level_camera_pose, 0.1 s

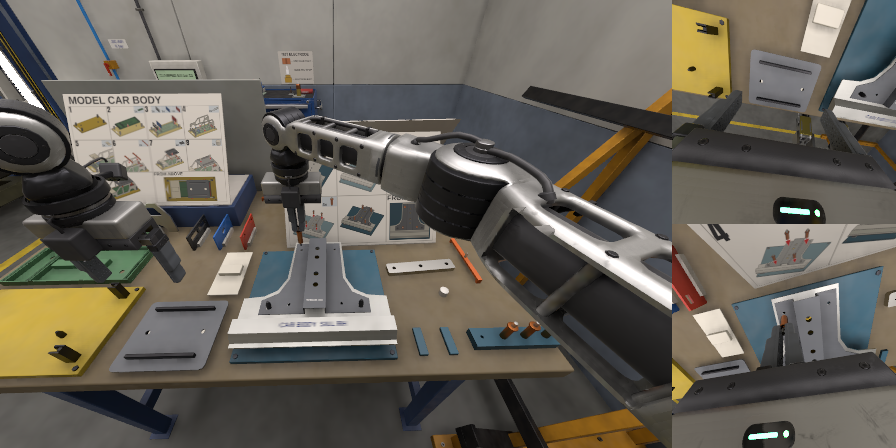R -86 322 394, 0 100 0, 100 0 2, 5. L -310 281 225, 0 100 0, 100 0 0, 110. Base. Head 0 39. Camera 447, 0 63 78, 100 0 0
R479580349500600500600500502005 L423570306500600500600500500110 B500500500 E500500

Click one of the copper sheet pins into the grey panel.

R479584348500600500600500502000
